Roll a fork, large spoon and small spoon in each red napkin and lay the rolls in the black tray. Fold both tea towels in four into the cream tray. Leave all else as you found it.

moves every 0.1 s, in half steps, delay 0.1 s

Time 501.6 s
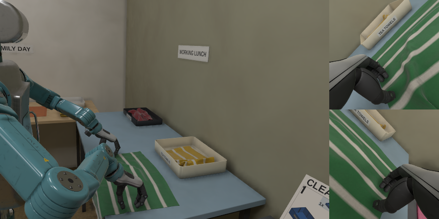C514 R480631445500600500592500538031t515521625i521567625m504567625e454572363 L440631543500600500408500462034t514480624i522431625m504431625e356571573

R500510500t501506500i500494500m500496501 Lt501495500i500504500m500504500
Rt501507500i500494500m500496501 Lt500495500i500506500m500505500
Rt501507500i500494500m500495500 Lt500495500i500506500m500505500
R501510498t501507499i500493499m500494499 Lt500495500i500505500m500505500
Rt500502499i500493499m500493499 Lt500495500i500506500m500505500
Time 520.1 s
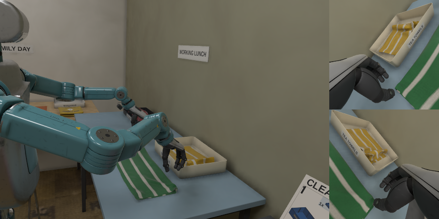C514 R515609478498600498578503563030t515524624i521569626m504569625e467560396 L473609580498600500400498495030t515476624i521431626m504431626e378560572

R482484497503482499500 L484486507501520498500
R482490497501484498500 L485492505500518500500
R486494498501486498500 L490494504498516499500
R490496498500490500500 L492498503499512497500
R492498499502494501500 L494500504501508498500
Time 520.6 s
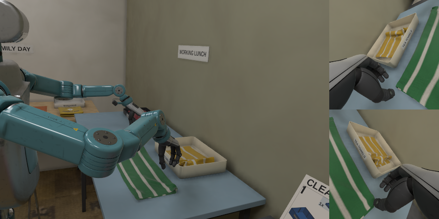C514 R511607477500600499569501572030t515524624i521569626m504569625e467560392 L470606581500600500401500510030t515476624i521431626m504431626e376559573

R496500498500496500500 L495500502
R498500499500498500500
R500500500
hold
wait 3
B501506497
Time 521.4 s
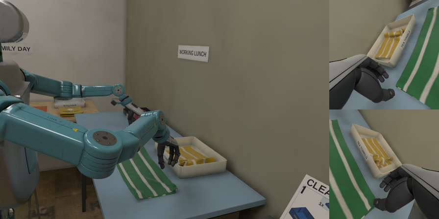C514 R510606477500600500567500574030t515524624i521569626m504569625e467560391 L469606582500600500401500513030t515476624i521431626m504431626e375559573

B503518493
B505531488
B506541484
B507550480
B509557477
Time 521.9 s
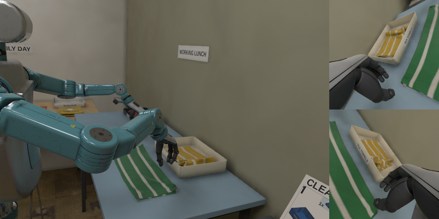C514 R508607485499600500570500571030t515524624i521569626m504569625e460560403 L471606592500600500401500517030t515476624i521431626m504431626e377559590

B510560475
B510561475
B509560476
B509555478
B508548481
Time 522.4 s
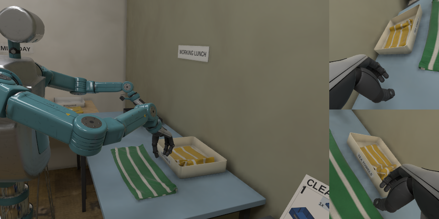C514 R504606504500600500577500564030t515524624i521569626m504569625e449560427 L477606614500600500403500526030t515476624i521431626m504431626e384559621

B506540484
B504529488
B502517493
L501498496
hold
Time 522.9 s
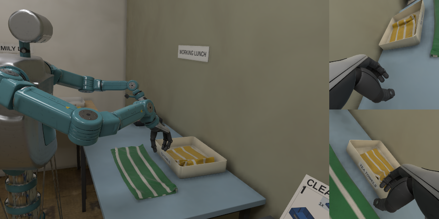C514 R502606514500600500580501560030t515524624i521569626m504569625e445560437 L481606625500600500405500531030t515476624i521431626m504431626e387559633

hold
hold
hold
hold
hold
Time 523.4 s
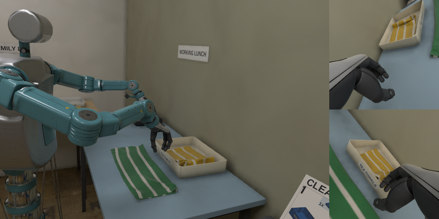C514 R502606514500600500580501561030t515524624i521569626m504569625e445560437 L481606624500600500405500530030t515476624i521431626m504431626e387559633

R493500503500496500500t500496500i500504500m500504500 L499500496500504500500t500504500i500496500m500496500
R484500507500490500500t500494500i500506500m500506500 L496500491500506500500t500506500i500494500m500494500
R475500511500484500500 L493500484500510500500
R467500513500480500500 L492500478500514500500
R457500520500474500500 L492500472500518500500
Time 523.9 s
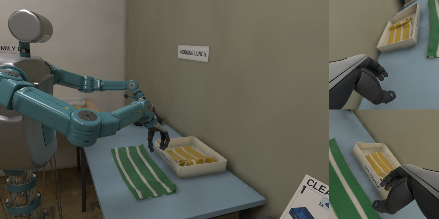C514 R499606515500600500574500567041t515519624i521575626m504575625e445560436 L480606622500600500407500536041t515481624i521425626m504425626e387559633

R451500529500468500500 L491500465500522500500
R448498534500466500500 L492500461500524500500
R447498536500466500500 L492500460500524500500
R447500538500466500500 L492500460500522502500
R446500542500466500500 L493498458500522502500
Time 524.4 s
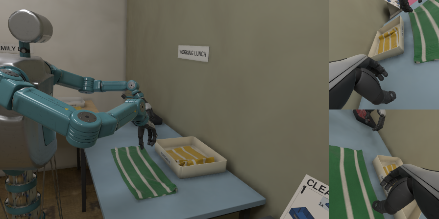C514 R485606523500600500552500585042t515519624i521575626m504575625e444561436 L478606612500600501416500554042t515481624i521425626m504425626e388560632

R448500544500466502500 L493498456500522500500
R449500547502466502500 L493500456500524500500
R449500547502466500500 L495502454498524500500
R448500550500466500500 L496500452500522500500
R450500553500468500500 L494502452500522500500
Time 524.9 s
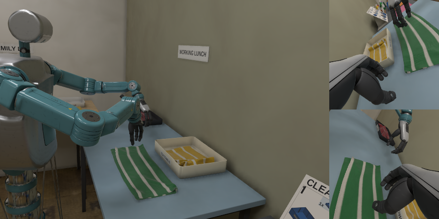C514 R470606536500600500520500598042t515519624i521575626m504575625e445563444 L476606599500600500430500571042t515481624i521425626m504425626e391562629

R450500555500468500500e507496544 L494504450500524502500
R449508557500466500500 L497516446500522502500
R450516561500466500500 L499526445500522500500
R450532565500468500500 L497536446500520500500
R451540565500470500500 L499538449500518500500
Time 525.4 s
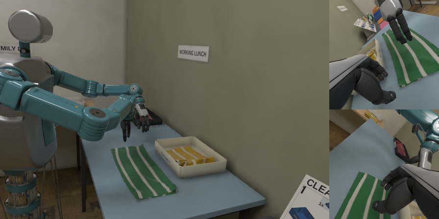C514 R457610552500600500490500599042t515519624i521575626m504575625e445564459 L475611585500600500446500584042t515481624i521425626m504425626e396565624

R459542559500474500500 L499536455500516500500e515510477
R467536548502478500500 L500530463500512500500
R476528538502484500500 L501522474500508500500
R482520527500490500500 L500518480498506500500
R491510514
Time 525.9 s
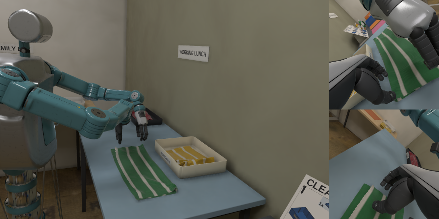C514 R449618563500600500473500596042t515519624i521575626m504575625e442567471 L475618577500600500454500589042t515481624i521425626m504425626e399568619

R497504504500498500500 L499502496500502500500
hold
hold
hold
R500506498 L500506500
R500514498 L500514498500502500500
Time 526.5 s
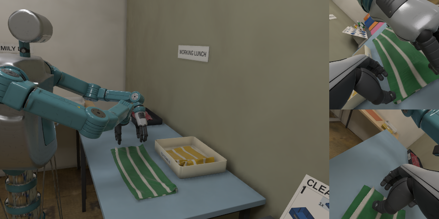C514 R448619564500600500471500596042t515519624i521575626m504575625e441568473 L475619576500600500456500590042t515481624i521425626m504425626e399568618

R501524496 L501524496500504500500
R501530494500498500500 L501530494500506500500
R501532494 L501534494500506500500
R501532494 L501532494500506500500
R499526496 L501526494500506500500
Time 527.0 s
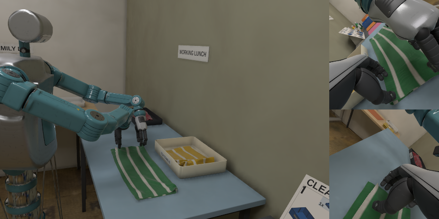C514 R448626563500600500470500596042t515519624i521575626m504575625e439571473 L476626574500600500460500591042t515481624i521425626m504425626e401571615

R501520496 L501518496
L500510498
R500504498500498500500
R500500500
hold
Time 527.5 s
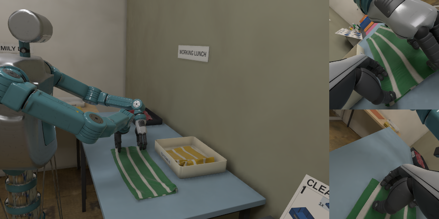C514 R449629563500600500470500595042t515519624i521575626m504575625e438573473 L476629574500600500462500592042t515481624i521425626m504425626e401572613

hold
R500502500 L500502500
R500506500 L500506500
R500508500 L500508500
R500508500 L500508500
R500508500 L500508500
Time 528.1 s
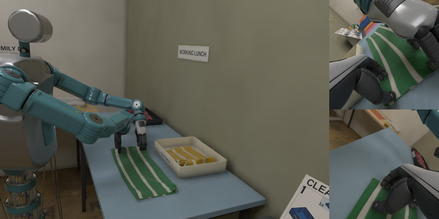C514 R448630563500600500470500595042t515519624i521575626m504575625e438573473 L476630574500600500462500592042t515481624i521425626m504425626e401573613

R500510500 L500510500
R500512498 L498512500
hold
Rm500501501 Lm500499500
Rm500502501
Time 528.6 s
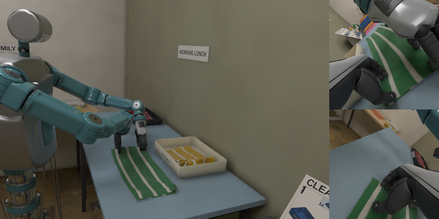C514 R448630563500600501470499595042t515518624i521575625m504574625e438573473 L476631574500600500461500592042t515482624i521425625m504425625e401573613

hold
Rt500503500i500498500m500498500 Lt500497500i500503500m500502500
R500510498t500505500i500495500m500496500 Lt500495500i500505500m500505500
L500510502i500505500
Rt500505500i500495500m500496500 Lt500495500i500505500m500505500
Rt500504500i500495500m500496500 Lt500496500i500505500m500505500
Rt500504500i500495500m500496500 Lt500496500i500505500m500505500
Rt500504500i500495500m500496500 Lt500495500i500506500m500505500
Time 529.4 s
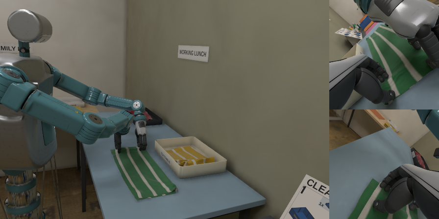C514 R448630563500600501470500595032t515522624i521569625m504569625e438573473 L476630574500600500461500592031t515478624i521432626m504432625e401573613

Rt500505500i500495500m500496500 Li500506500m500505500
Ri500495500m500496500 Lt500495500i500506500m500505500
R502508498t501505500i500495500m500496501 Lt500495500i500506500m500505500
Rt501505500i500495500m500496501 Lt500494500i500506500m500505500
R500510498t501505500i500495500m500496500 Lt500494500i500507500m500505500
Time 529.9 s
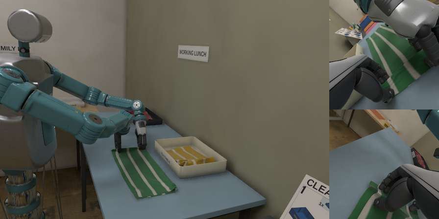C514 R448630563500600500470500595023t515525624i521562625m504564625e438573473 L476630574500600500461500592020t515474625i521439626m504439625e401573613

Rt500505500i500494500m500495500 L498510502t500494500i500507500m500505500
Rt500505500i500494500m500495500 Lt500494500i500507499m500505500
Rt500506500i500494500m500496500 Lt500493500i500508499m500505500
Rt500506500i500494500m500495500 Lt500497499i500508498m500505500
Rt500507500i500493499m500495500 Lm500505500
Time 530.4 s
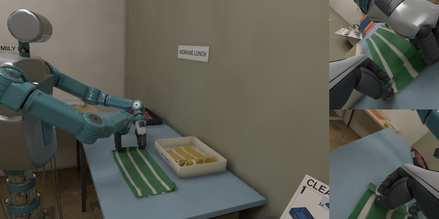C514 R448630563500600501470499595010t515531625i521555626m504557625e438573473 L476630574500600500461500592008t515470625i522447626m504446626e401573613

Rt500503499i500493498m500495500 Lm500506500
Rm500494500 Lt501490498i499504499m500501499
Rt501510497i499495498m501498498 Lt502480495i498510496m500503497
Rt502520494i499490496m501496497 Lt503471490i497515493m501505496
Rt503529490i498484493m501493496 Lt503471489i497518492m501507496
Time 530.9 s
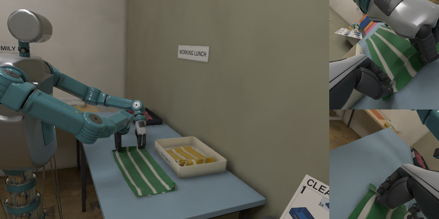C514 R448630563500600501470499595004t515531625i521549625m504552626e438573473 L476630574500600500461500592002t515467625i522450626m504451625e401573613

Rt503530488i498482492m500491496
Lt503471488m500509495
L500512502
Li496518491
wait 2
R503512495 L500510502
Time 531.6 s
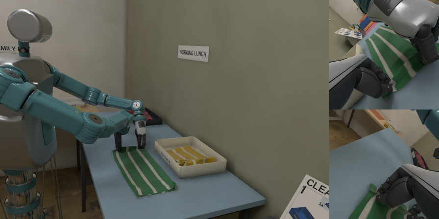C514 R448630563500600501470499595002t514534625i521549625m503553625e438573473 L476631574500600500461500592000t514465625i521451625m505450625e401573613

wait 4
L502512502
hold
hold
hold
L500510502
hold
hold
R503504495 L502502500
R504492493 L502490498500500500500
R504478491498500498500 L503474496500498498500
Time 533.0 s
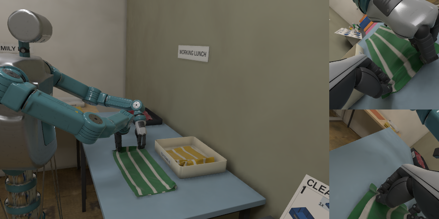C514 R449629562500600500470500595002t515534625i521549625m503553625e438573473 L476630573500600500461500592000t514465625i521451625m505450625e401573613

R502460492 L503458496
R502446492501500496500 L501446494501498496500
R504438491501502496500i498482491 L504436493501496496500
R504434489501502496500 L504434493501496496500
R504432489501500496500t503529488 L504432491503498495500
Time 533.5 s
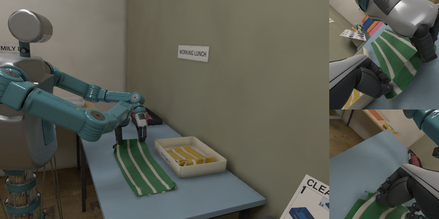C514 R449617560503600500470500596001t515535625i521550625m503552625e441569469 L477617572503600501459500591000t514465625i521451625m505450625e401569616

R504434489501500494500i497481491 L504434489503498495500
R505434487501502494500 L504434489503498495500
R505434487501502494500e518464481 L505434487504498493500
R505434487501500494500e516462483 L505434487504498493500e511470508
R505434487501500494500 L505434487501500494500e511468504
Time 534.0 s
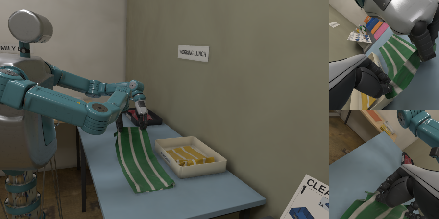C514 R451600557509600502471501596001t515535625i522550626m503552625e446561464 L478600569509599505457500590000t514465625i521451625m505450625e402563619

R505434487501500494500 L505434487501500494500
R504434489502502492500 L505434485504498493500
R504434491502502492500 L505434487504498493500
R504434491501502494500 L504434489504500493500
R502434492501500494500 L504434493504500493500
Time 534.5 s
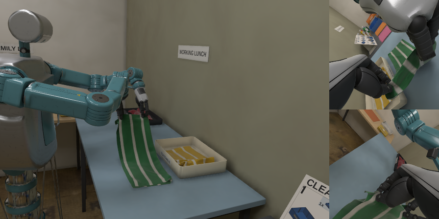C514 R452582554515599503473501596001t515535625i522550626m503552625e449552461 L479582566515599507456500590000t514465625i521451625m505450625e405555619

R501432494504500493500 L503434495504498493500
R500432498502502492500 L503432496504498493500
R500432500502502492500 L500432498504498493500
R499432504502502492500 L500432500504498493500
R499434504502502492500 L499434504504498491500
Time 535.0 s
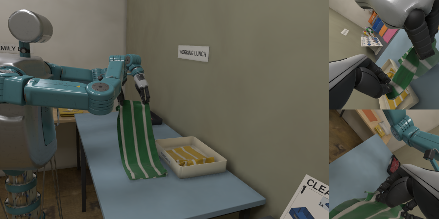C514 R453564553522597505474501596001t515535625i522550626m503552625e450542461 L480564565521597511455500589000t514465624i521451625m505450625e408547619

R501434506502502492500e500452510 L499434506504500491500
R500432510502502492500 L500434508504500491500
R498432512502502492500 L500434510504498493500e502458500
R498434512504502491500 L500434510504498493500
R499434512502502490500 L499434512506498491500
